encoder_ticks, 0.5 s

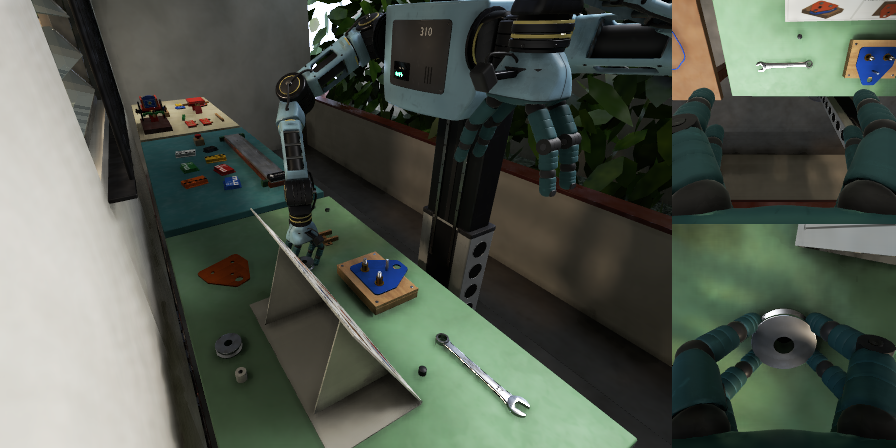R joints 62 16 -116 74 -112 52 -120, 403 -74 16, 0 0 -100, 98 19 0, 35, tips 19 -26 130, 19 26 131, -19 27 131, -19 -27 131. L joints 89 106 -69 127 -77 106 -67, 303 421 451, 0 0 -100, 0 -100 0, 112, tips 19 66 131, 19 -66 131, -19 -66 131, -19 66 131. Torso joints 934. Base. Camera 705 696 620, -40 -76 -50, -88 48 -2
2749,2234,726,2885,774,2637,688,35,19,-26,130,19,26,131,-19,27,131,-19,-27,131,3058,3251,1268,3493,1168,3252,1286,112,19,66,131,19,-66,131,-19,-66,131,-19,66,131,934,0,0,2048

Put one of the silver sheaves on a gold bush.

2772,2262,732,2938,775,2644,700,20,19,-20,129,19,17,129,-19,16,128,-19,-17,128,3058,3252,1268,3493,1168,3252,1286,112,19,66,131,19,-66,131,-19,-66,131,-19,66,131,934,0,0,2048
